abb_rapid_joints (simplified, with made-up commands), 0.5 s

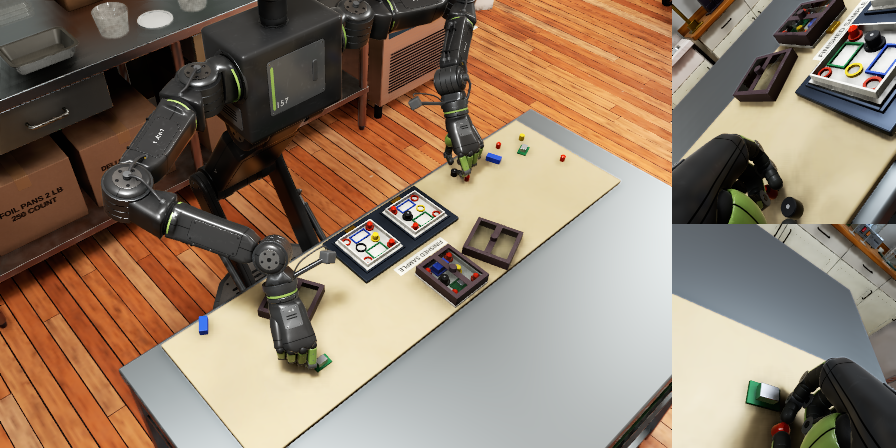R joints 85 61 -99 95 -128 58 -112, 562 -364 18, 0 0 -100, 94 -33 0, 2, tips 18 34 106, 19 57 108, 6 45 64, -10 42 57, -22 41 52. L joints 77 81 -94 133 50 -50 46, 390 261 27, 0 0 -100, -94 33 0, 17, tips 17 -25 106, 17 -69 108, 6 -44 74, -10 -40 66, -22 -39 60. Torso joints 441. Base. Camera 1146 -780 1122, -53 45 -72, 65 76 0
T_ROB_R: MoveAbsJ [85.1,61.0,-99.0,94.6,-128.2,58.1,-112.5], v10, fine, tool0;
T_ROB_R: g_MoveTo 1.9;
T_ROB_R: Set_thumb [18.0,34.1,106.0];
T_ROB_R: Set_index [18.8,57.2,108.0];
T_ROB_R: Set_middle [6.4,44.8,64.3];
T_ROB_R: Set_ring [-10.4,41.8,57.4];
T_ROB_R: Set_little [-21.7,40.8,52.4];
T_ROB_L: MoveAbsJ [77.3,80.9,-94.5,133.2,50.4,-50.1,46.1], v10, fine, tool0;
T_ROB_L: g_MoveTo 16.8;
T_ROB_L: Set_thumb [17.3,-24.5,106.1];
T_ROB_L: Set_index [17.0,-69.0,107.9];
T_ROB_L: Set_middle [5.9,-43.6,73.9];
T_ROB_L: Set_ring [-9.9,-40.4,66.1];
T_ROB_L: Set_little [-21.7,-39.4,59.7];
Set_torso [441.0];
Set_base [0.0,0.0,0.0];

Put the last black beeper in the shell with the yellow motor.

T_ROB_R: g_MoveTo 0.0;
T_ROB_R: Set_thumb [17.7,37.2,104.2];
T_ROB_R: Set_index [19.5,52.9,105.7];
T_ROB_R: Set_middle [6.4,44.8,64.2];
T_ROB_R: Set_ring [-10.6,42.0,56.9];
T_ROB_R: Set_little [-21.2,40.8,52.5];
T_ROB_L: MoveAbsJ [75.9,80.4,-95.0,132.5,48.2,-48.9,47.1], v20, fine, tool0;
T_ROB_L: g_MoveTo 12.5;
T_ROB_L: Set_thumb [17.3,-29.5,106.1];
T_ROB_L: Set_index [17.0,-64.0,107.9];
T_ROB_L: Set_middle [5.9,-43.7,74.0];
T_ROB_L: Set_ring [-10.0,-40.2,65.5];
T_ROB_L: Set_little [-21.5,-39.4,59.8];
Set_base [0.1,0.0,0.0];
